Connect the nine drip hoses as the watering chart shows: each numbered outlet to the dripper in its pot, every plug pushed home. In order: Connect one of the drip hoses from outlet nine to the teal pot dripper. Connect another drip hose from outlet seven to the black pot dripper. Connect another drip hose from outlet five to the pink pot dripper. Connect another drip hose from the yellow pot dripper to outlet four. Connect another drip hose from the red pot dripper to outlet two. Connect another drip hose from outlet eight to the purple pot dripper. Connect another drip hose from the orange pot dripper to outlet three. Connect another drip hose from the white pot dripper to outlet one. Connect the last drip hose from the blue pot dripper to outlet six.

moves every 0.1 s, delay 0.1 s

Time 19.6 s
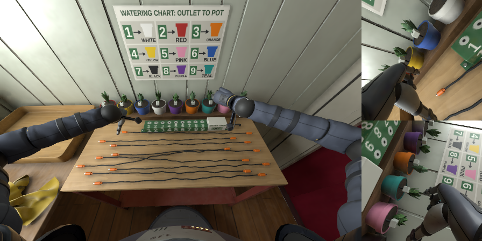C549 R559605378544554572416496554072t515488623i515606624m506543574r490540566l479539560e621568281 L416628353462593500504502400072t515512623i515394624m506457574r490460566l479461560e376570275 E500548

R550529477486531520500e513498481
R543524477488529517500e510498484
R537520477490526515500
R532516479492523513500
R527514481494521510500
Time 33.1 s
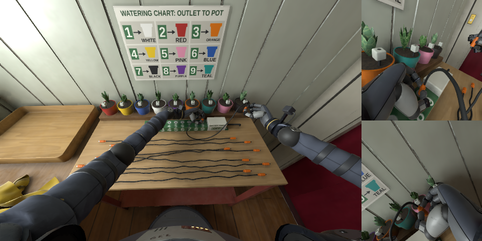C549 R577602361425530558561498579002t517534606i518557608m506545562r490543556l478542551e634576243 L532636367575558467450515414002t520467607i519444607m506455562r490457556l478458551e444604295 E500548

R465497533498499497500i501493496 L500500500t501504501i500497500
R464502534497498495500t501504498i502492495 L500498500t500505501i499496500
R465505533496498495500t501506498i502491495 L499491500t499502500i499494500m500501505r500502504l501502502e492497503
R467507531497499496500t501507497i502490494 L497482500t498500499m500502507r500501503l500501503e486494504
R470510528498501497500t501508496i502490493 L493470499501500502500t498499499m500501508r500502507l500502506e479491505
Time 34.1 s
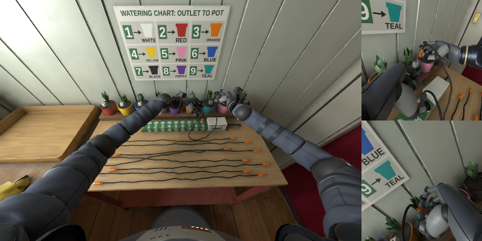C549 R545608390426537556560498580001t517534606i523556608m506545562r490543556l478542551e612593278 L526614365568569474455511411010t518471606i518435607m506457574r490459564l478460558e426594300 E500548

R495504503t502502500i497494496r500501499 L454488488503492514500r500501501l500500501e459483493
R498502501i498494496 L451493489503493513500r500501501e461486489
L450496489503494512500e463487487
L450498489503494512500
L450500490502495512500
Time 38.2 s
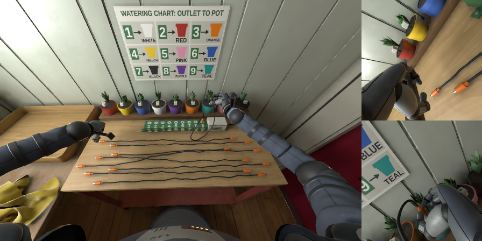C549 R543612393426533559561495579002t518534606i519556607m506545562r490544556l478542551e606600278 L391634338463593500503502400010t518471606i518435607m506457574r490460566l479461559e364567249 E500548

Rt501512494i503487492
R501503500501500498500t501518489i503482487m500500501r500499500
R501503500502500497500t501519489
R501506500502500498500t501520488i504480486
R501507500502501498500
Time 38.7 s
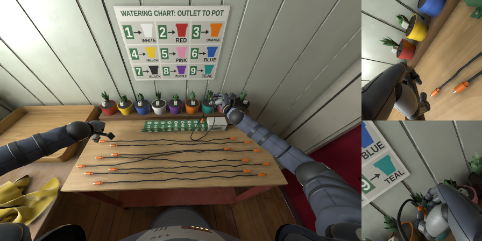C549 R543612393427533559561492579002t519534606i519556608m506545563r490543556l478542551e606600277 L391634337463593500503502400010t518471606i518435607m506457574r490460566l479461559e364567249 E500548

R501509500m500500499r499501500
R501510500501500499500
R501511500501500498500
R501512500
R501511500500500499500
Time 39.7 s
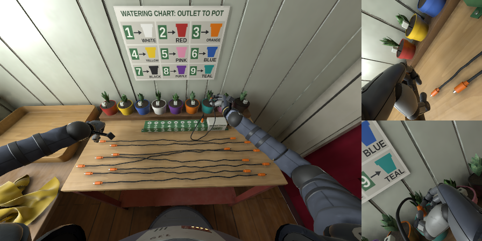C549 R543614393428533561560487579001t520534607i519556608m506545562r490543556l478542551e604603276 L391634338463593500503502400010t518471606i518435607m506457574r490460566l479461559e364567249 E500548

Rt500498500i500502500
Rt501496501i500503500
R501500499t500495501i499504500
R506498495t499495499i499508499m500499505r500498503l501498502
R513494490499499499500t498499499i499506500m500498507r500499503l500499503
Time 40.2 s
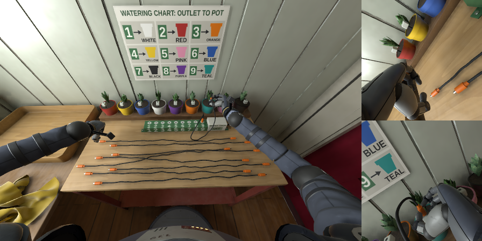C549 R544614392428533561560487579009t520529608i518560608m506545563r490543556l478542551e604604275 L391634337463593500503502400010t518471606i518435607m506457574r490460566l479461559e364567249 E500548

R519489486495496497500t498501499i500503500m500499508r500498506l501498506
R521486483492493494500m500500506r500499503
R519487482490492491500t499501500m500500504r500500502l500500503
R515490483489492489500m500500503r500500502l500500502
R512493484489493487500e520449502
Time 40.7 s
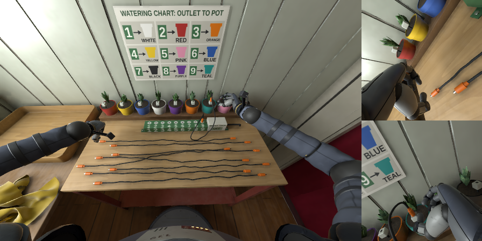C549 R553609383427548549551491585010t518529606i518565608m506543573r490541562l478540557e619587273 L390634337462593500504502400010t518471606i518435607m506457574r490460566l479461559e364567249 E500548

R509495484489493485500r500500502e514457501
R508497483490493485500r500500502l501500501e509467500
R507498483491493485500
R506499484492494484500
R506500484493494484500r500499501
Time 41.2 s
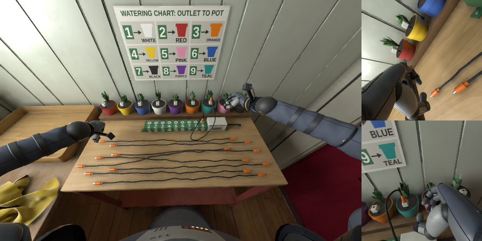C549 R559608374440574530538494592010t518529606i518565608m506543574r490541565l479539559e627566273 L390634337462593500504502400010t518471606i518435607m506457574r490460566l479461559e364567249 E500548

R505501484493494484500
R505502485493494483500
R505504485494494483500
R505506484495494484500
R505507484495494484500
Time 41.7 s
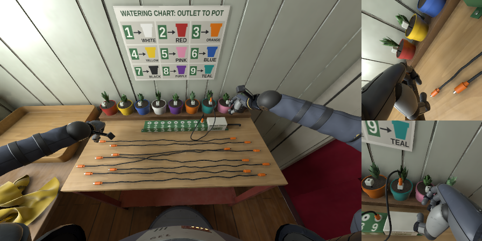C549 R563610364464592514526495596010t518529606i518565608m506543574r490540566l479539559e627560273 L391634337463593500503502400010t518471606i518435607m506457574r490460566l479461559e364567249 E500548

R505508485495494483500
R505510485496493483500
R505512484496493483500
R505514484496494483500e497498505
R505515484497494483500e496499506
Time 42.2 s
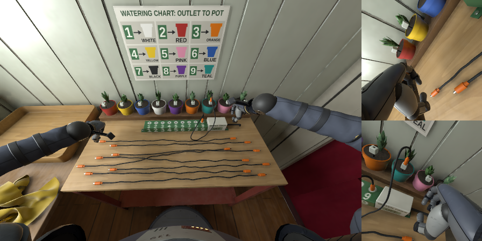C549 R567616355495600504512497599010t518529606i518565608m506543574r490540566l479539559e627559274 L390634337463593500504502400010t518471606i518435607m506457574r490460566l479461559e364567249 E500548

R505516485498494483500e496501506
R504518485498494483500e497502506
R504521485499494483500 Le500499501
R504524486499494484500
R503525489499496488500
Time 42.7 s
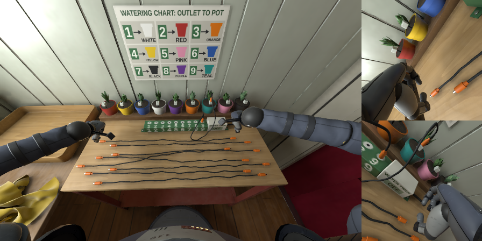C549 R571626346527596502500498600010t518529606i518565608m506543574r490540566l479539559e625559277 L391634337463593500503502400010t518471606i518435607m506457574r490460566l479461559e364567249 E500548

R502524492500498493500
R501515496500499497500
hold
hold
hold
R502510501500499496500 L499505499500500505500
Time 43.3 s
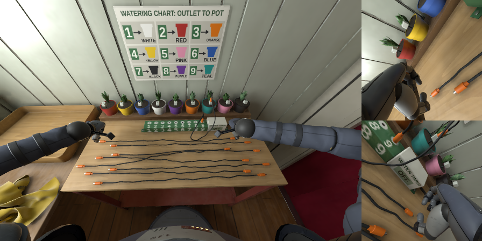C549 R572634344536593503496498600010t518529606i518565608m506543574r490540566l479539559e623563279 L390634337463593500503502400010t518471606i518435607m506457574r490460566l479461559e364567249 E500548

R505520501500498492500 L497511499500501509500
R504524501500498492500 L497515500500501510500
R503522501501498494500 L496516500500501511500
R502518500 L497517499500501510500
R501512500500500499500 L498516499500501508500
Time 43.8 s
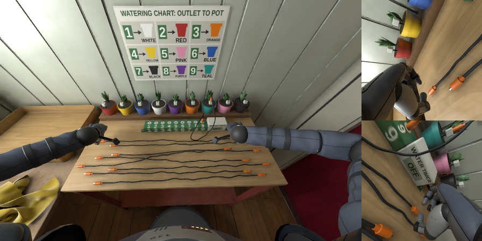C549 R574644344546589505493498600010t518529606i518565608m506543574r490540566l479539559e620568282 L389640337449586500502502400010t518471606i518435607m506457574r490460566l479461559e366571252 E500548

R500506504500500499500 L499515499500501505500
R499503507 L498514500500500503500
R499504504 L499511500500500502500
R500506499e498501502 L500508500
R501505498e499498502
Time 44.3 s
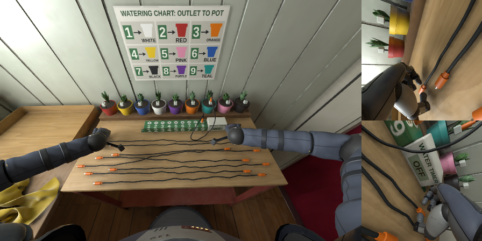C549 R574647346547588505493498600010t518529606i518565608m506543574r490540566l479539559e618570283 L387647337442581501501502400010t518471606i518435607m506457574r490460566l479461559e368576255 E500548

Re500498501
Ri499499500 L500502500
Rt500504500i500496500 Lt500496501i500504501
hold
Ri500496501 Li501505500
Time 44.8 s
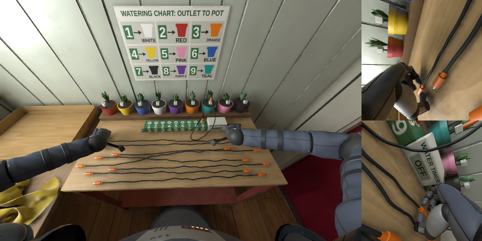C549 R574648346547588505493498600009t517530606i518565607m506543574r490540566l479539559e618570284 L387648337441581501501502400009t517470606i518435607m506457574r490460566l479461559e368576255 E500548

Rt500502501i500496501 Lt501498500i501505500
Ri500496501 Lt501498500i501505500
Rt500502500i500495500 Li500505500
Ri501495500 Lt501501499i500501499
Rt501502498i501496498m500500499 Lt501496497i501505497m500500498r500500498l500500498
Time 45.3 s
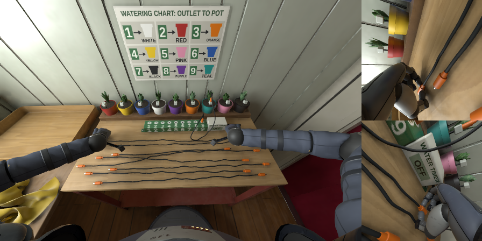C549 R574648346547588505493498600002t517534607i518559608m506543574r490540566l479539559e618570284 L387648337441581501501502400002t517466607i518441608m506457574r490460566l479461559e368576255 E500548

Rt501507496i501493496m500500497r500500497l500500498 Lt502492495i502508495m500500497r500500497l501500497
Rt502511494i502490494 Lt501491496m500500497r500500497
R500501499t501510495i502490495m500500497r500500497l501500497 L501501499t501490496i501510496m500500497r500500497l501499497
R499497498499500501500m500500497r500500497 L502497499500500499500i501510496m500500497r500500497
R499492498499500503500m500500497l501501498 L502491499500500497500m500500497r500500497l500500498
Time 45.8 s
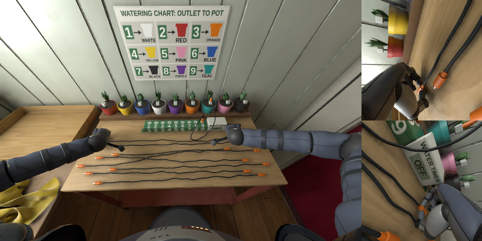C549 R574648346547588505493498600001t518535605i519558607m506544571r490540563l479539557e618569284 L387648337441581501501502400001t517466605i518442607m507457570r490460562l479460556e368576255 E500548

R498487499500500505500t501508496i502491496m500500497r500500497l500500498 L502487499500500495500t501491496i502509496m500500497r500500497l500500498
R497487498500500507500t501505498i501494497m500500497l500500498 L503487498500500493500t501495497i501505497m500500497l500500498
R496490498500499507500t500504499i500495498m500500497r500501497l500500498 L504490498500500492500t501496498i501504498m500500497r500499498l500499498
R497492499500499507500t500504498m500500497r500501497l500501498 L503492498500500493500m500500497r500499498l500499498
Rm500500497l500501498 L502496499500500495500m500499498
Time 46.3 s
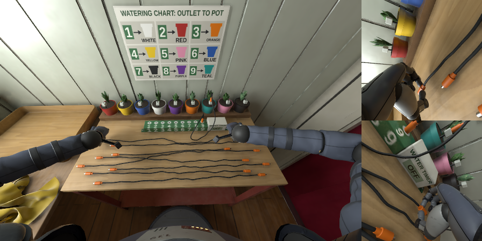C549 R573643345538592505493498600001t518535606i519558608m506544566r490540559l479540554e621567280 L389643336450586501501502400002t518466606i519442608m507457566r490460558l479460553e366572252 E500548

Rm500501498r500501498l500501498 L500499500m500499498r499499499l500499499
hold
R500500500
Rr500502499l500501499 Lt500496498m500499500r500498499
hold
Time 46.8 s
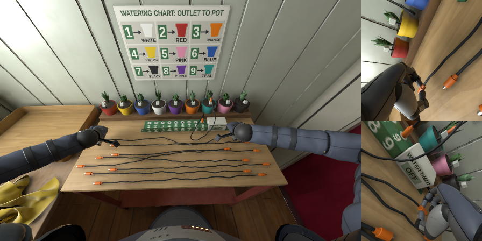C549 R572642345534594505492498600001t518535606i518558608m506545563r490541556l478541551e622566279 L390642336453588501501502400002t518466606i519442608m507456563r490459556l478458551e366571251 E500548

hold
hold
R498497490499501504500 L505495487500501495500
R496493480499501508500 L512489474500501489500
R497489475500500511500 L521483468500502486500i501505497
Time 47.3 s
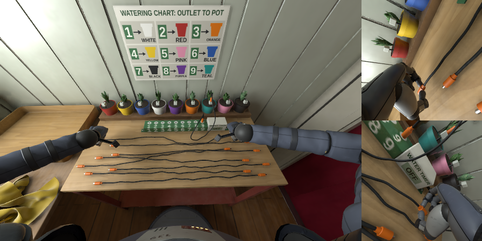C549 R572642343532595504493499600001t518535606i518558608m506545563r490543555l478542550e623566277 L391641334456590501501502400003t517466606i519442608m507455563r490457556l478458551e365569248 E500548

R498487476500501512500 L529479470499503484500t501494497i501506496
R499486481499502513500 L536478480499504484500t500495498i500505497
R500486485499502514500 L541478491499506486500t501494497i501506497
R502484489499503514500i501495497 L544478501498507488500t500493496i501507496
R505483493499504513500 L545479507498507490500t500494497i501506497
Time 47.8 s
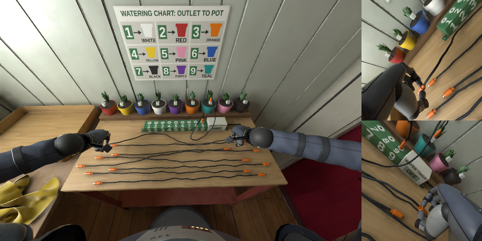C549 R570635332509600502496498600001t518535606i518558608m506545563r490543555l478542550e632562264 L409630322483598503494502400003t518466606i518442608m507455563r490457556l478458551e362560240 E500548

R507482500500504513500 L544480513499507493500t500495498i501505498e507512528
R508481506500505513500 L544481517499507494500t500496498i501504498
R511480513500506513500t500504498 L544483520498507494500
R513480518500506513500 L544485520498507494500
R514480520501506512500 L544485520499507494500
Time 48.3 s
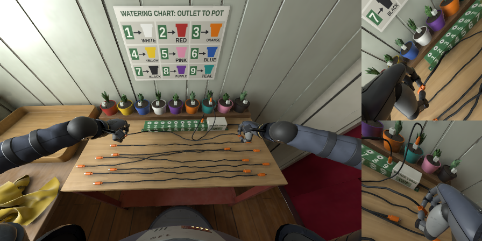C549 R572626332487599502504498600001t518534606i518558608m506545563r490543555l478542550e636557252 L432621328496600502482501402003t517466606i519442608m507455563r490457556l478458551e366567255 E500548

R515480522501507512500 L544486520499507495500
R516480524502507512500 L545488520498507495500e524509539
R516483525502507511500 L546490520498507494500e527507538
R516485525502507511500 L546492520498507494500e528508535
R515486525503507512500 L545494520498507495500e530507533
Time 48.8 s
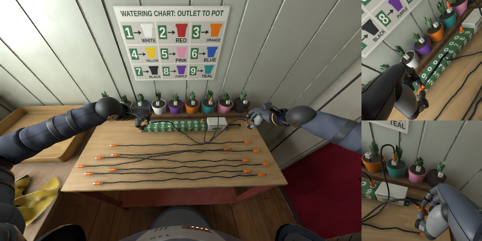C549 R580614344465593507517499598002t517534606i518558608m506545563r490543555l478542550e637556250 L457613339507600498469500405003t517466606i519442608m507455563r490457556l478458551e379574277 E500548

R515488525503508512500 L545495520498507495500
R515490525503508511500 L546497520498507494500t501495498i501506497
R515492524504507511500 L547498521498507494500i501505497
R515494524504507511500 L546500521498507494500t501494497i501506496
R516496525504508511500e497501511 L546502520497507494500t500493497i501507496
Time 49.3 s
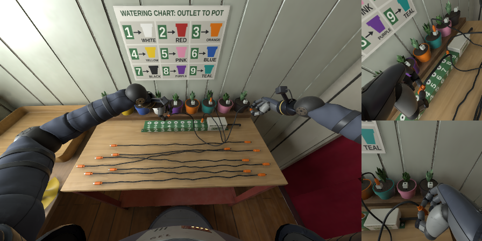C549 R588606360445581519532500595002t517534606i518558608m506545563r490543555l478542550e636556253 L486610352517598491455499411003t518466606i519442608m507455563r490457556l478458551e397577295 E500548

R515497525505508511500e497500511 L546503521496507493500t500492496i501508495
R514499525505507510500 L544507521495507491500t501491496i502509495
R514501525505507510500 L539513520494506489500t501490495i502510494
R512502524505508510500 L525519514492504487500
R511502524506508510500 L509524508490501486500t501489494i502511494
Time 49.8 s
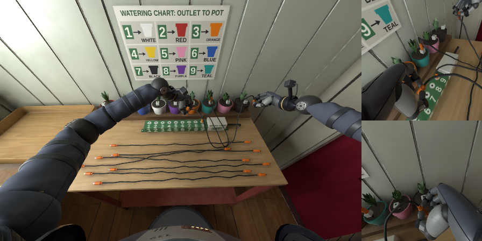C549 R595605375433566534545500589001t517534606i518558608m506545563r490543555l478542550e633558260 L511614363530593478443499418002t517466606i519442608m507455563r490457556l478458551e420581305 E500548

R508503522506507509500t500505498i501494497 L499525505489500485500
R504504520505506508500i501495497 L496524503489500485500t501492497i502508496
R502506519504506507500t500504498 L495521502490499486500t501495498i501505497
R501507517504505506500 L496518502491499487500
R498507514504504505500 L497515502492499488500
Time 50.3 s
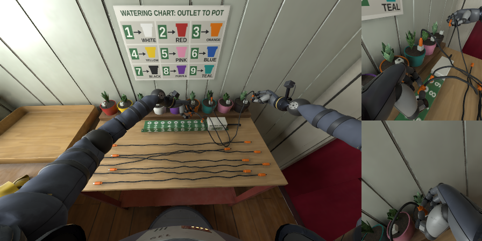C549 R599606387429552547555501583001t517535606i518558608m506545563r490543555l478542550e630564267 L514625365550577462441498419002t517466606i519443608m507455563r490457556l478458551e427593301 E500548

R496507512503504504500 L498512501493499490500
R495506509503503503500 L498509501494500492500
R495506506502502502500 L498507501495500494500
R497504503
hold
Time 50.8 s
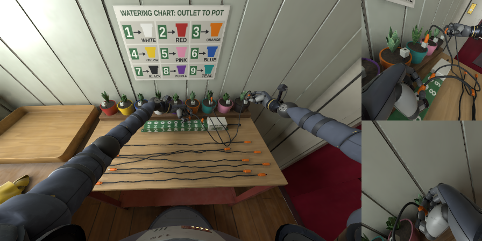C549 R597610394428543555561501579001t517535606i518558608m506545563r490543555l478542550e626570272 L513631366565559452442499419002t517466606i519443608m507455563r490457556l478458551e432598299 E500548

hold
L499500500
hold
hold
hold
R500501501499500505500 L500503500498500497500
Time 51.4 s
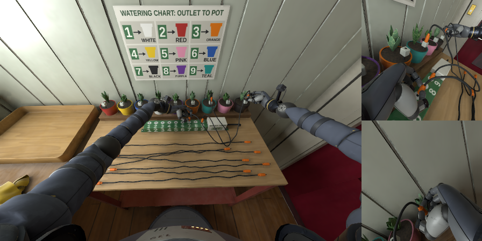C549 R597610394428542555561500579001t517535606i518558608m506545563r490543555l478542550e626569272 L513632366565559452442498419002t517466606i519443608m507455563r490457556l478458551e432598299 E500548

R500503502498500508500 L500505501497500495500
R500506501498500506500 L500506501
R500504501 L500504500
R500503499 L499503499
R500503499 L499503500
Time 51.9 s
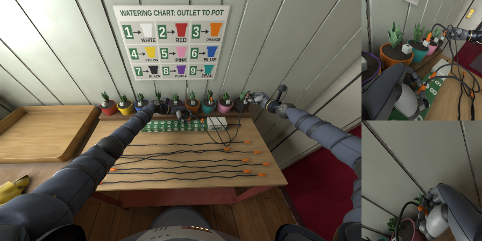C549 R596612395425537554561507579001t517534606i518558608m506545563r490543555l478542550e624576271 L513634366568554450442499419003t518466606i519443608m507455563r490457556l478458551e434599298 E500548

R500504500501500498500 L500503501503500501500
R500504500502500498500t500505498 L500503500506500502500t501494498i501506497
R500503500502500499500t500506498i501493497 L499502500504500502500t500493497i501507497
R500503500t500508497i501492496 Lt500491496i501508496
Rt501509496i502491495 Lt500490495i501509495
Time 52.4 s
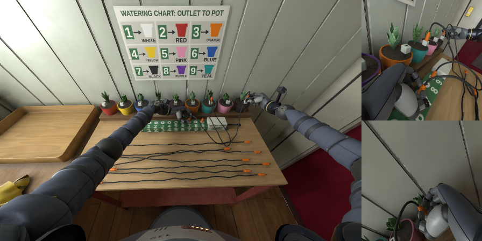C549 R597612395426538555561504579001t517534606i518558608m506545563r490543555l478542550e624578271 L513634366567558454441503419002t518466606i519442608m507455563r490457556l478458551e434599298 E500548

Rt501510495 L500502500t500489495i501510494
R499503500500500499500t501513494i503488493l500500501 L500502500500500500500t501486493i502513492
R499503500502500495500t501519489i503483488r499500501 L499503501501500500500t502480489i504518488
R499503500504500491500i502483488 L499503501501500499500t502479487i504519487
R500505501504500492500t501521488i500482488l501500500 L499503500501500499500
